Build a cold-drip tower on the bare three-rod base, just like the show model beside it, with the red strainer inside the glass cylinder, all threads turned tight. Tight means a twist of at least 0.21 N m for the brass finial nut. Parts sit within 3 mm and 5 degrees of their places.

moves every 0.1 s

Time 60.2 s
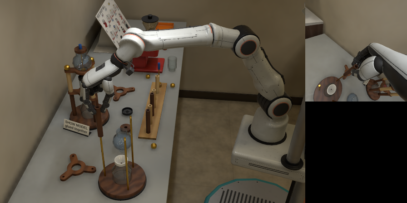C536 R449717535497600491400496492011t521551676i534584678m509582678r485561579l469559572e584663571

R502546502495500500500
R502546503492500500500
R501547503489501500500
R501546504488501500500
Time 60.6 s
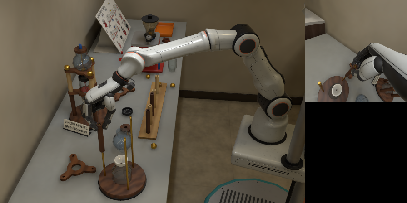C536 R449737535497598479400496493011t522550676i534584678m508582677r485561579l469559572e584663573

R502544503488500500500
R502541503488500500500
R502539503489501500500
R502541502492501499500
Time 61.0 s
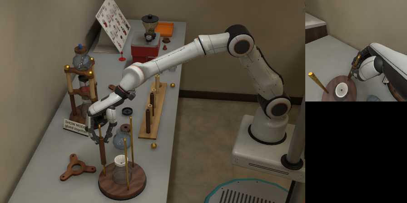C536 R448753536498594466400495494012t522550676i534584678m508582677r485561579l469559572e580665576

R502542501494500500500t502514496i498489496
R502537500
R502528500
R502519499
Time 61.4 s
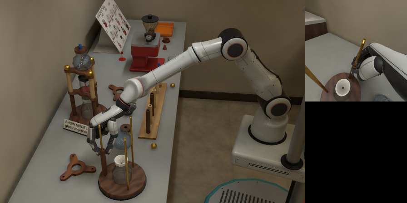C536 R448770536498592462400495494012t522550676i534584678m508582677r485561579l469559572e575669576

R502513499
R502507499
hold
hold
Rt501507498i499494498m500497499
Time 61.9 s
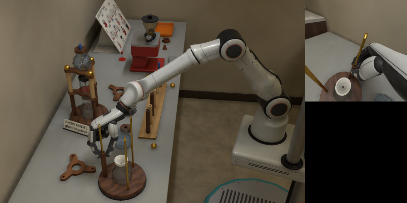C536 R448772536497592462400495494012t522550676i534585678m508582678r485561579l469559572e574670576

R501498499t500499500i500499500m500499500
Ri500501500m500501500
Rt500498500i500501500m500502500
Rt500498500i499502500m500503500
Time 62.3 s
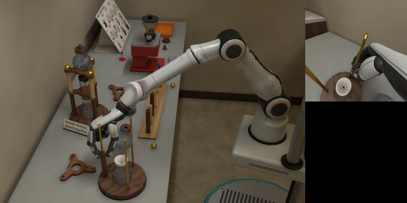C536 R448772535498592461400495494016t522548676i535587679m508584678r485561579l469559572e574670576

Rt500497500i499503500m500503500
Rt500492500i500507499m500508500r500498505l501497503
Rl500498504
Ri500503500r501496506l501498508
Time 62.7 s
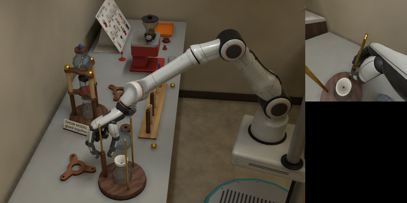C536 R448772535498592461400495494031t522541676i534593678m508592678r486559584l469557576e574670576

Rm501502500r500498507l501500505
R502497501r500499506l501500503
R502488501r500501505l500500502
R501476501r500500503l500500502
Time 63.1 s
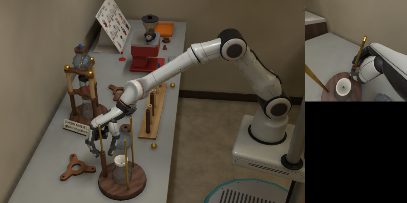C536 R448769535498592461400495494032t522540676i534593678m509593678r486557592l469557581e574669576

R501462501r500500503l500500502
R501453500l501500502
R501445500
R501444501500500499500l501499501
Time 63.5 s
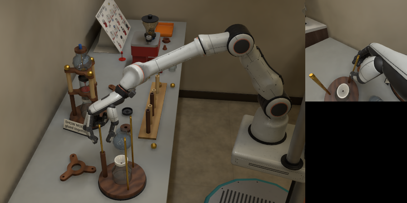C536 R449749535497592461400495494032t522540676i534593678m509593678r486557594l470557584e580665577

R501445501l500499501
R501448501t500499500i500501500m500501500
R501457502
R502468506501500500500
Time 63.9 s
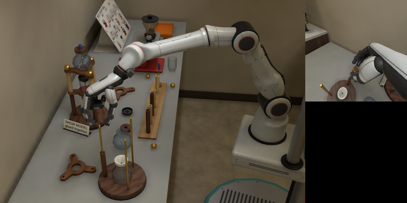C536 R449729536498592461400495495033t522539676i534594678m509594678r486557594l469556584e585662577

R505479518502500500500
R509484531504499500500
R513490542505499499500
R516494548506500499500
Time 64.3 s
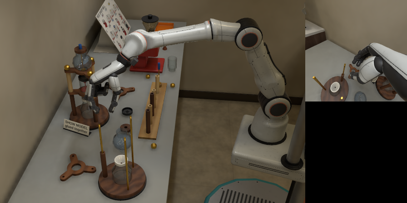C536 R452724551498594467400496494034t522539676i534594678m509594678r486557594l469556584e588660580

R519500550506501500500
R521506549506501499500
R522513547506501499500
R523517546506501499500
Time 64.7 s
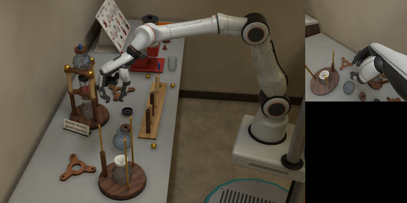C536 R460727572497597475400496496034t522539676i534594678m509594678r486557594l469556584e596657584

R525521545505502499500
R525523543504503498500
R525525541504503498500
R525525541504502499500
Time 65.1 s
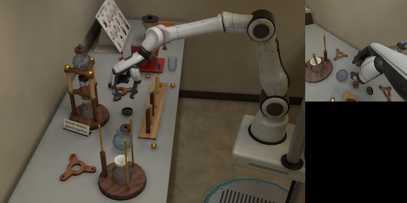C536 R470738591498598480400498500034t522539676i534594678m509594678r486557594l469556584e602654587

R525525541503502499500
R525525541503503499500
R525525542503503499500
R524524542503503499500
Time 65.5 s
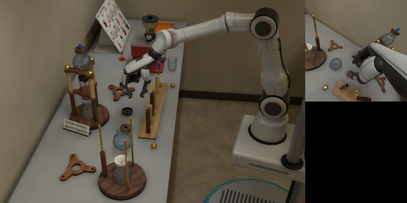C536 R480749609497599484400498504034t522539676i534594678m509594678r486557594l469556584e606654589

R524523543502503499500
R524523544502503499500
R524522544502502498500
R523521544502502498500
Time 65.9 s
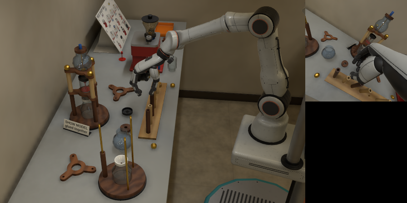C536 R490759629498599486400499507034t522539676i534594678m509594678r486557594l469556584e606654593

R522519544502503499500
R520517541
R515513530502502499500
R509510519
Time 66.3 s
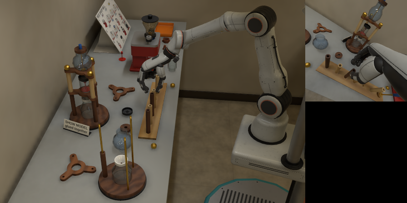C536 R497766644499599488401500511034t522539676i534594678m509594678r486557594l469556584e605656599

R504505508
R502501502502500500500
hold
hold
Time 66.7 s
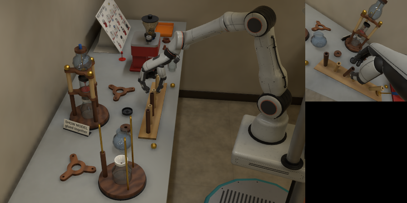C536 R497767646499599489401500511034t522539676i534594678m509594678r486557594l469556584e604656600

hold
hold
R500499499
hold
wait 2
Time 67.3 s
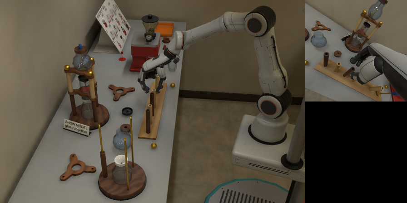C536 R497767646499599489401500511034t522539676i534594678m509594678r486557594l469556584e604656600

R500505500
R500511500
R500515500
R501514499
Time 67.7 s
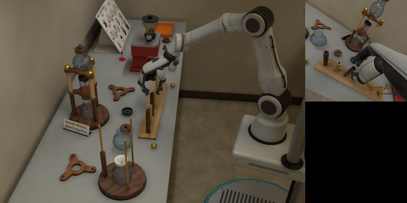C536 R497771646499599489401500511034t522539676i534594678m509594678r486557594l469556584e602657601

R501513499
R501510500
R501505500
R501501500
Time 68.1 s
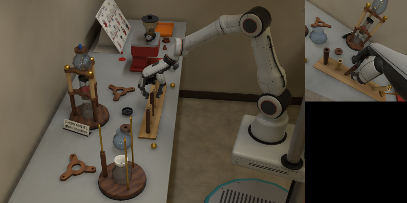C536 R497776646499599489401500510034t522539676i534594678m509594678r486557594l469556584e601658602

hold
Rt500502500i500497500m500498500
Rt500504500i500494500m500495500
Rt500504500
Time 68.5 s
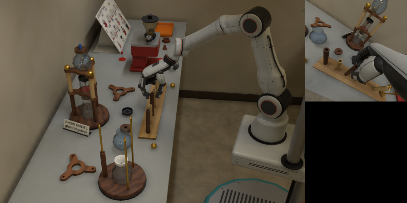C536 R497776646499599489401500511027t522542676i534590678m509591678r486557594l469556584e601658602

Rt500504500i500494500m500495500
Rt500503500i500494500m500495500
Rt500503500i500494500m500495500
Rt499504500i500494500m500495500
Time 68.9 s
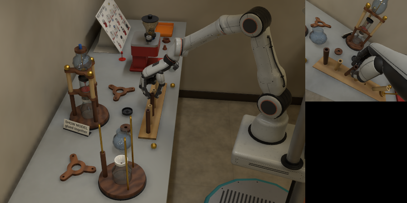C536 R497776646499599489401500511017t522546676i534583678m509584678r486557594l469556584e601658602

Ri500494500m500495500
Rt500499500i499499499m500495500
Rt501505499i499497499m499498499r500500499
Rt502512497i499495498m499498498r500500496l501501496
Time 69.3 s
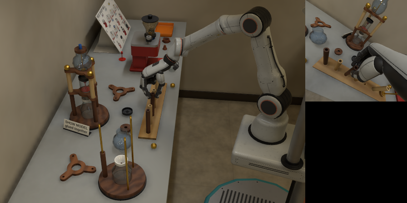C536 R497776646499599489401500511014t521545677i534580678m509582678r486557593l469556584e601658602

Rt501513496
Rt501511497m500497498r500500496l501501496
Ri498493498m500494498r500500496l501501497
Rr500500496l501501497
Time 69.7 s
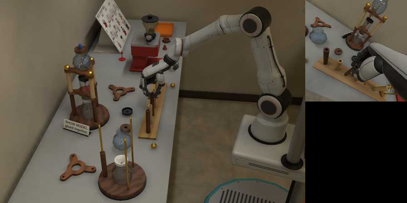C536 R497776646499599489401500511012t522548676i534580678m509582678r486557588l470557579e601658602

Rt500510497r500501496l500501497
Rt500511497r500501496l500501497
Rr500501496l500501497
Rt500512497r500501496l500501497
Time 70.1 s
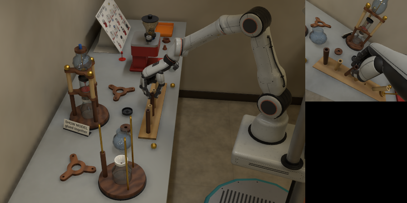C536 R497776646499599489401500511011t522548676i534579678m509582678r486558583l470559575e601658602

R501497499r499501497l500501497
R501490499r499502498
R501481500t500513496i498493497m500494497
R501472500r500502499
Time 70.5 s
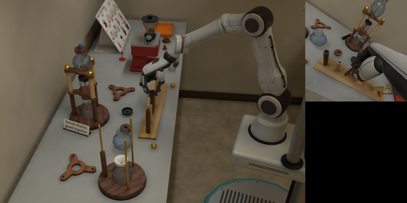C536 R497771646498599489401500511011t522548676i534579678m509582678r486560580l469560572e602657601

R500466498
R500459493t500514496i499492498m500493497
R499452488499501500500
R498450482499502500500r499501499
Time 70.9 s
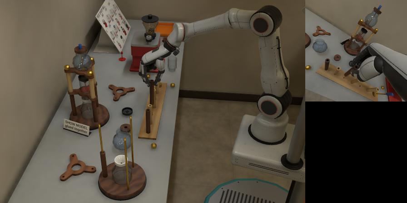C536 R496752642498599489401499512011t522548676i534579678m509582678r486560580l469560572e609654596

R497452476500502499500
R495456470500502499500
R495459465500503500500
R495462461499504500500
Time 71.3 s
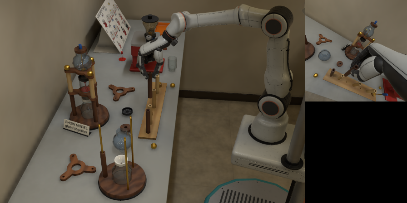C536 R494734628498599490401499517011t522548676i534579678m509582678r485561579l469560572e617651588

R495465460499504500500
R494468458500503500500
R494470456500504500500
R495472455499505499500
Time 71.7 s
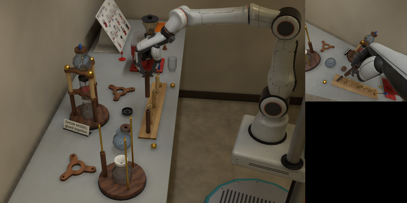C536 R492721610497599490403499523011t522548676i534579678m509582678r485561579l469560572e624650583

R495473455499505499500
R495474455499505500500
R496475453499505500500
R496475453499506500500
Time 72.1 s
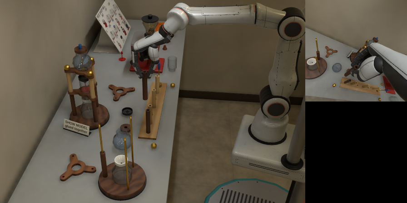C536 R490710590496599489405500532011t522548676i534579678m509582678r485561579l469560572e628650581

R496476453499507500500
R496477453499507500500
R495478452499507500500
R494479452499507500500
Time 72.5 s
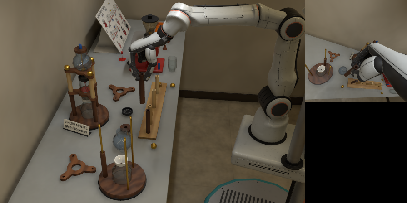C536 R488700569494599489410499543011t522548676i534579678m509582678r485561579l469560572e626650581

R493482451500507499500
R492485450500507499500
R490488450499506499500
R488492450499505499500
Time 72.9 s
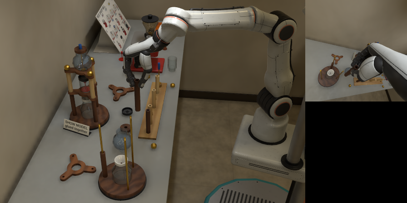C536 R484694547494599490415500552011t522548676i534579678m509582678r485561579l469560572e616651576

R487496450499504500500
R486499450499503500500
R486501451499503500500
R486504456499502499500
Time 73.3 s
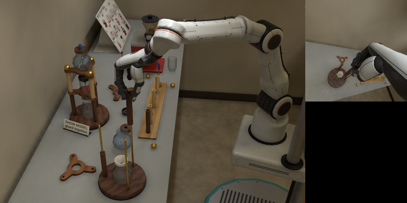C536 R478694525493599490418500557011t522548676i534579678m509582678r485561579l469560572e602656566

R488505462499501500500
R492507475499501500500
R497507488
R499504497
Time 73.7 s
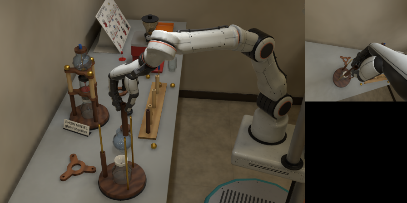C536 R475697516494599490419501559011t522548676i534579678m509582678r485561579l469560572e594660559

hold
hold
Rt499514496
hold
hold
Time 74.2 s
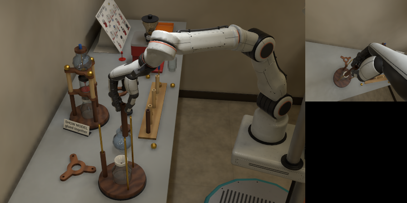C536 R475697515494599490419501558011t521548676i534579678m509582678r485561579l469560572e594660559

R502499502
Rt499509497i498495498m500495498
R502499502
hold
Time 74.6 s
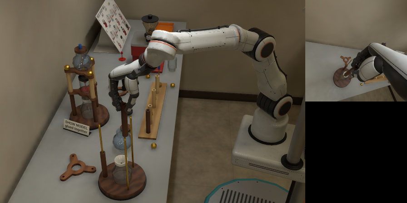C536 R475697516494599490419501558011t521548676i534579678m509582678r485561579l469560572e594660560

R501499501
hold
R500500501501501500500
R500502500502501500500t500511497
